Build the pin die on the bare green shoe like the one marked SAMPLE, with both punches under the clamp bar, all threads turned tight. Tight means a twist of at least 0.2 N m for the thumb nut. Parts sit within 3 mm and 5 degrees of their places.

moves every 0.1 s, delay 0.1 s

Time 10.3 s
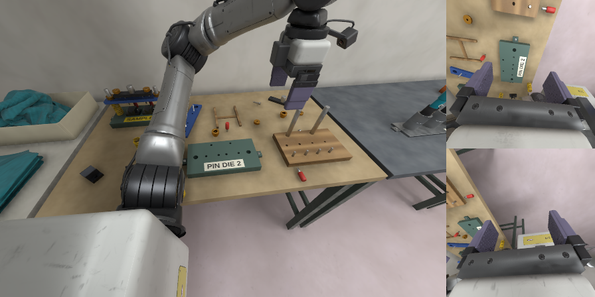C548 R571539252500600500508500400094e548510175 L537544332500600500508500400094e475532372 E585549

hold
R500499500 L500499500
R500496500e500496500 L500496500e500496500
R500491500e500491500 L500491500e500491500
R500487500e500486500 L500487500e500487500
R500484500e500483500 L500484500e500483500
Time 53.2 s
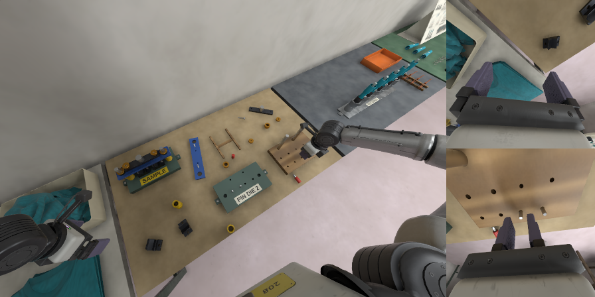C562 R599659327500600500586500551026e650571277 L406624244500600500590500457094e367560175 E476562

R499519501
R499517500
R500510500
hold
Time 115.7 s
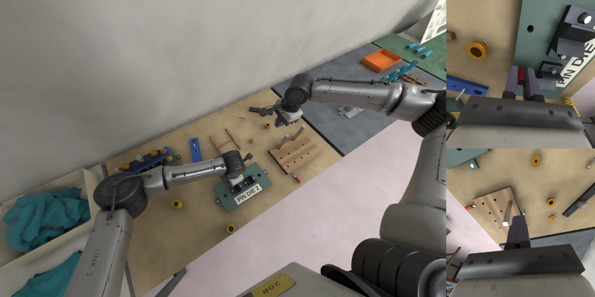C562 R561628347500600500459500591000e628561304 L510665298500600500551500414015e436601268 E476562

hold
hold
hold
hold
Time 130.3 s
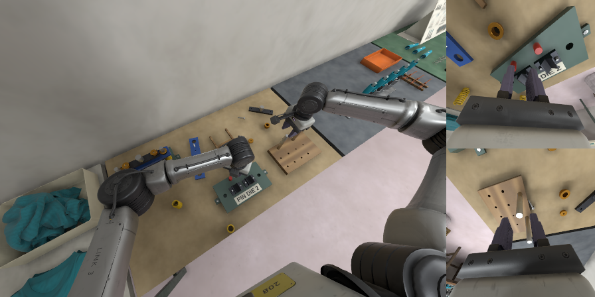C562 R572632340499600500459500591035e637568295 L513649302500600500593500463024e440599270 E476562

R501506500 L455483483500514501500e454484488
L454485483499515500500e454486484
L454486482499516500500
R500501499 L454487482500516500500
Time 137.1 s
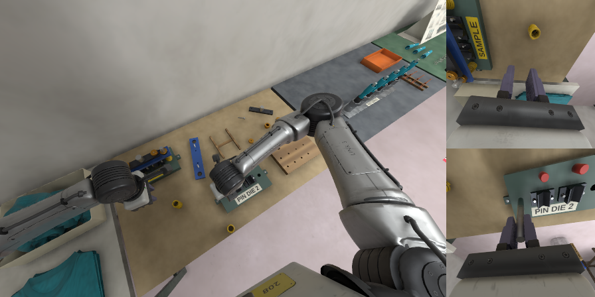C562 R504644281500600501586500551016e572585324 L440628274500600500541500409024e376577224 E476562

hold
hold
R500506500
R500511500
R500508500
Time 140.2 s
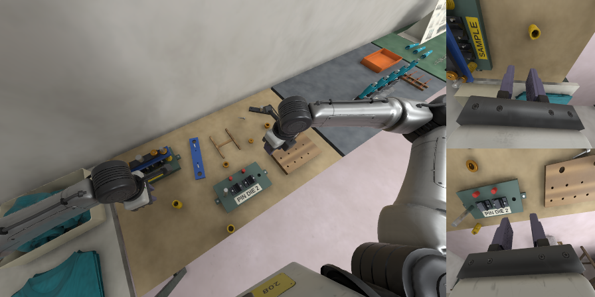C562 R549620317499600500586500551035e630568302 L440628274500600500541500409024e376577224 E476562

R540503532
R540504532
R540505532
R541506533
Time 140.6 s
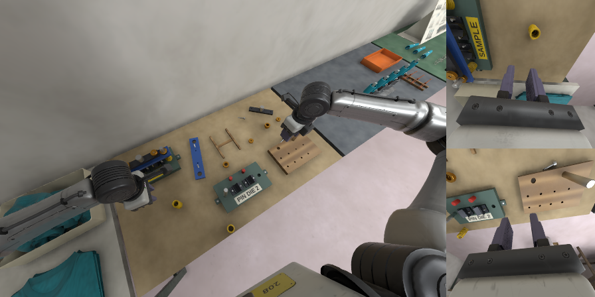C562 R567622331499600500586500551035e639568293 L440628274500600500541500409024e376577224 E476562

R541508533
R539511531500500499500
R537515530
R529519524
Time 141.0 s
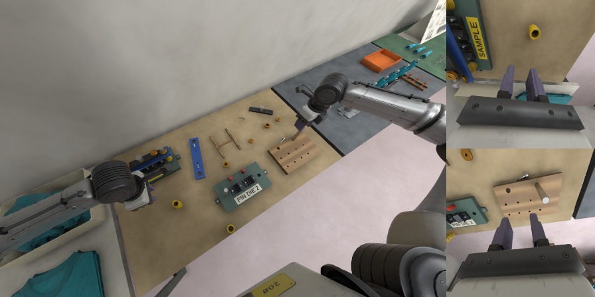C562 R585625345500600500586500551035e643569288 L440628274500600500541500409024e376577224 E476562

R517522515
R507518506
hold
R500502500
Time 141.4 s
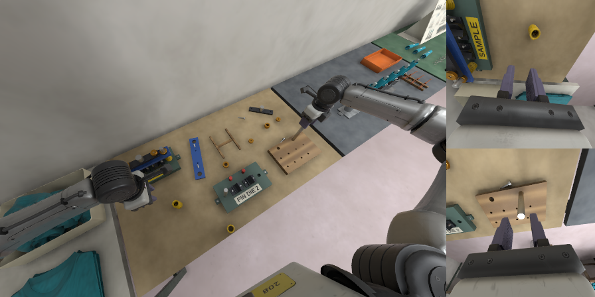C562 R594634352500600500586500551035e642570289 L440628274500600500541500409024e376577224 E476562

hold
hold
R499506500
R499514501
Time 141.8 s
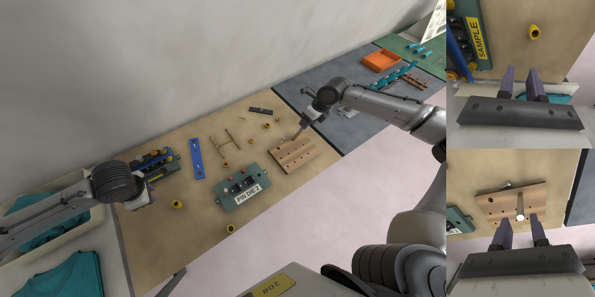C562 R594634352500600500586500551035e642570289 L440628274500600500541500409024e376577224 E476562

R500521501
R500523500
R500521500e497502504
R500516500e497500504
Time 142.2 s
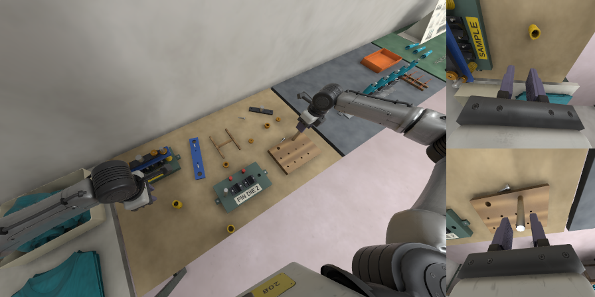C562 R594642353500600500586500551035e641572290 L440628274500600500541500409024e376577224 E476562

R500508500
hold
hold
R500499500500500500466
hold
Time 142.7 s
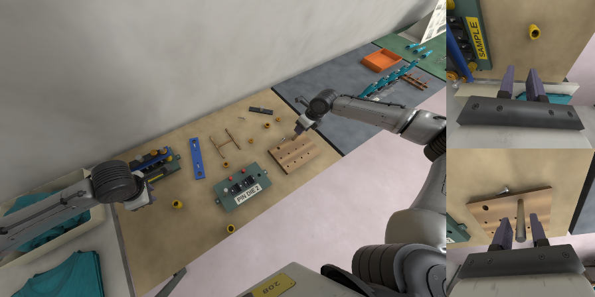C562 R594647353500600500586500551035e640572291 L440628274500600500541500409024e376577224 E476562

hold
hold
hold
hold
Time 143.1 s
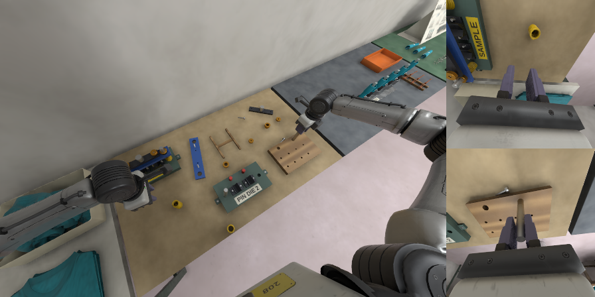C562 R594646353500600500586500551016e640572291 L440628274500600500541500409024e376577224 E476562

R500498500
R499486500
R496473498
R486467488
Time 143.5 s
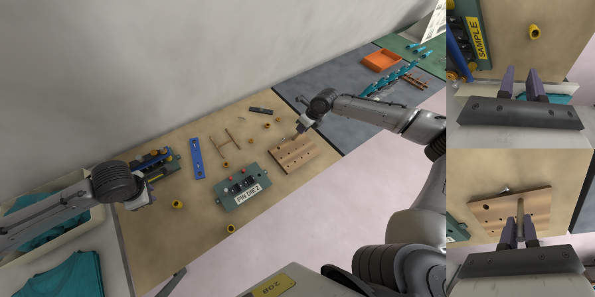C562 R594644353500600500586500551016e640572291 L440628274500600500541500409024e376577224 E476562

R476469476
R467476467
R463485464
R461491463
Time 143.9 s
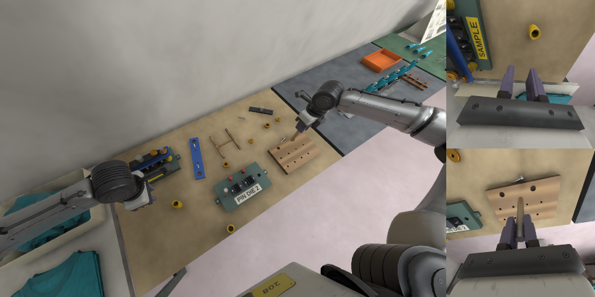C562 R584632343500600500586499551016e643569288 L440628274500600500541500409024e376577224 E476562

R460495462
R460499462
R460502462e487499517
R460505461
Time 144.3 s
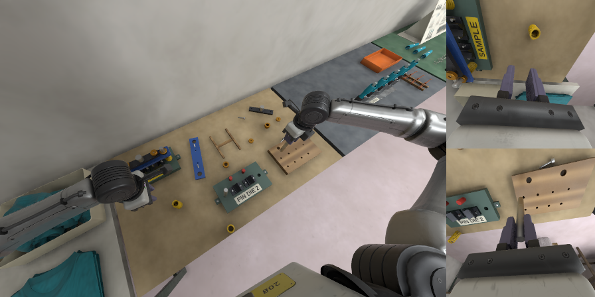C562 R567629327500600501586499551016e640570292 L440628274500600500541500409024e376577224 E476562

R461507463
R462512463
R465516467
R476521477
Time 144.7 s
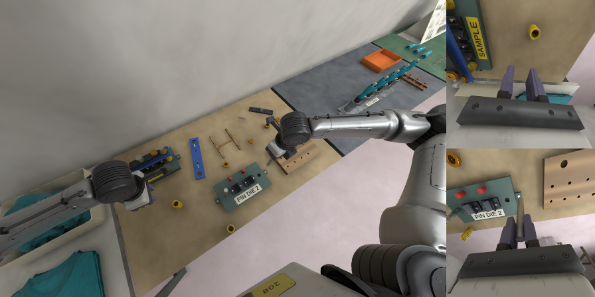C562 R550633310501600500586499551016e630572302 L440628274500600500541500409024e376577224 E476562

R489522488
R497513496
R500504500
hold
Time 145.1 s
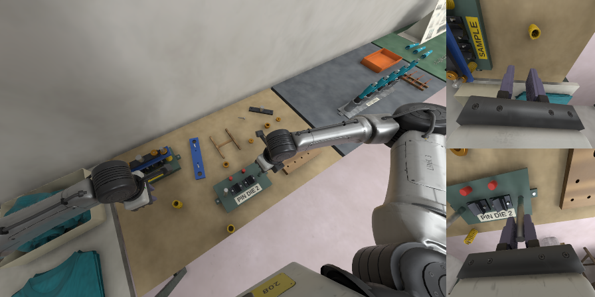C562 R543641304500600500586500551016e623577307 L440628274500600500541500409024e376577224 E476562

hold
hold
hold
R500501501
R500503501
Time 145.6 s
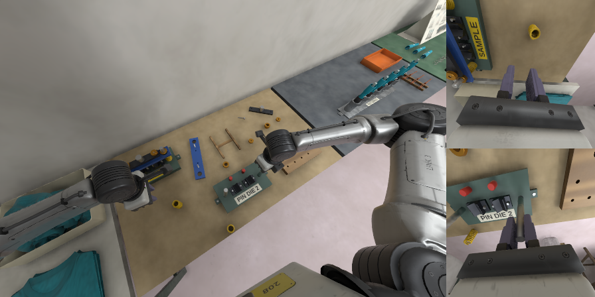C562 R543641304500600500586500551016e623577307 L440628274500600500541500409024e376577224 E476562

R500505500
R500506500e499500501
R500504500e500499501
Re501500500
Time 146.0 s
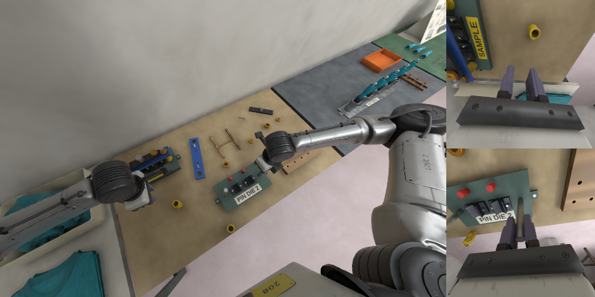C562 R543644304500600500586500551016e623578307 L440628274500600500541500409024e376577224 E476562

hold
hold
R500506500
R500512500
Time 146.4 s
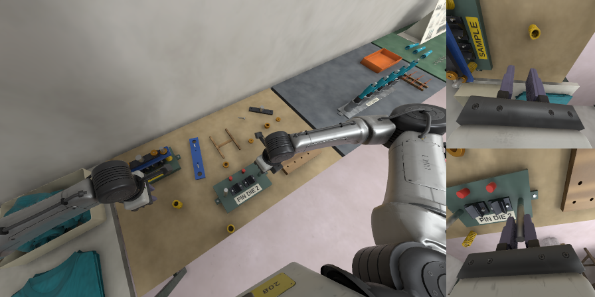C562 R543644304500600500586500551016e623578307 L440628274500600500541500409024e376577224 E476562

R500509500
hold
hold
R501502500500500500510 L500500500500500500524
R501502500500500500509
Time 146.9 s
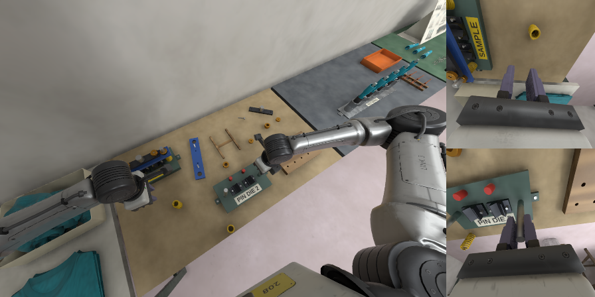C562 R543647304500600500586500551016e622580307 L440628274500600500541500409024e376577224 E476562

hold
R500501500
hold
hold
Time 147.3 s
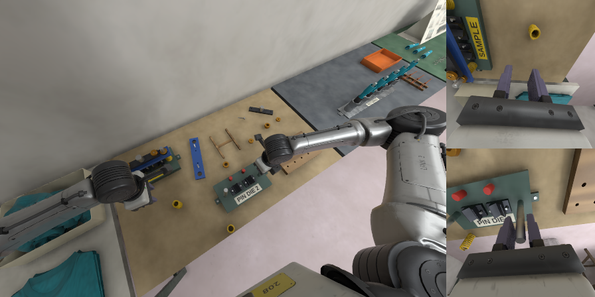C562 R543647304500600500586500551025e622580307 L440628274500600500541500409036e376577224 E476562

hold
hold
R500494500 L504505499500497500500
R500484500 L511513498500491500500
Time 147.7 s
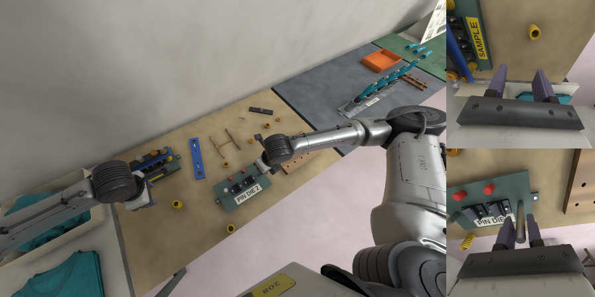C562 R543647304500600500586500551025e622580307 L440628274500600500541500409048e376577224 E476562

R500473501500499500500 L518523497500483500500
R500464502500497500500e504481500 L522530497500475500500
R499461507500493500500 L523534496500470499500
R498465514500488500500 L521536496500469499500
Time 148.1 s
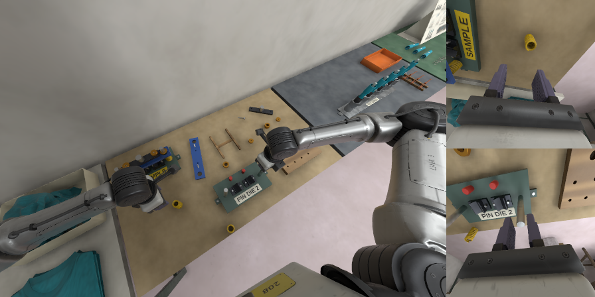C562 R543636304500600500585500553025e624574307 L447637273500600500562500422048e379584228 E476562

R496475522500486500500 L515534497500475500500e511522507
R495487529500486500500 L509528498500485500500e508516504
R494499528500488500500 L503518500500493500500e504511500
R496510519500491500500
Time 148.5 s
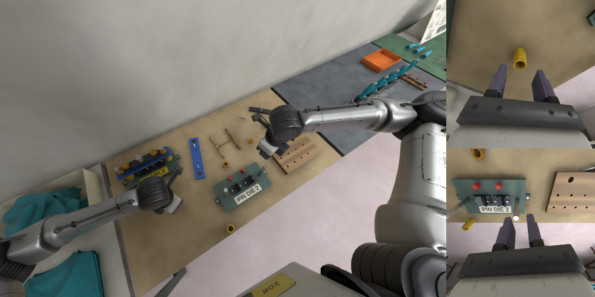C562 R542625313500600500573500568025e623569308 L454652271500600500586500449048e384594231 E476562

R498512509500494500500
R500507503
L500500500
hold
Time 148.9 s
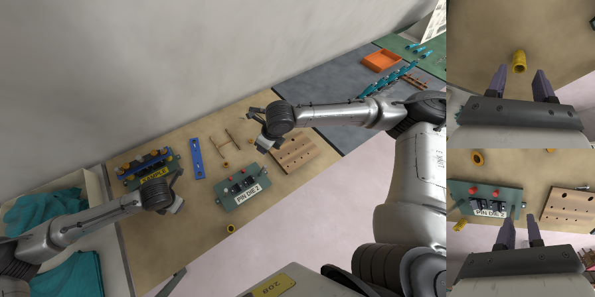C562 R541628319500600500566500575025e621570309 L454654271500600500587500451048e384596231 E476562

hold
L499505500
L499511501
L500513500
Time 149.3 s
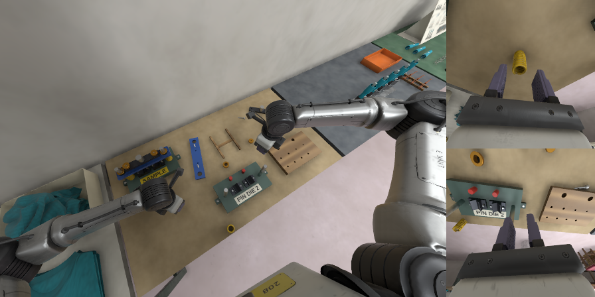C562 R541628319500600500566500575025e621570309 L454655271500600500587500451048e384596231 E476562

L500511500
L500506500
L500502500
hold
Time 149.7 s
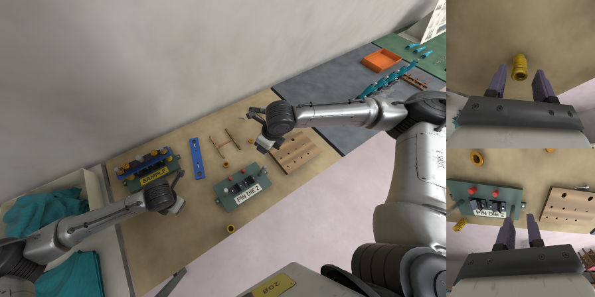C562 R541628319500600500566500575025e621570309 L454659271500600500587500451048e385599230 E476562

hold
L500500500500500500460
L500500500500500500460
L500500500500500500460
L500500500500500500460
L500500500500500500462
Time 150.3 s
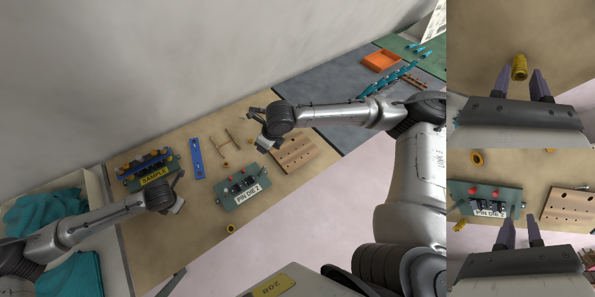C562 R541628319500600500566500575025e621570309 L454659271500600500587500451033e385599230 E476562

hold
hold
hold
L501494500500499500500
L504482501500497500500
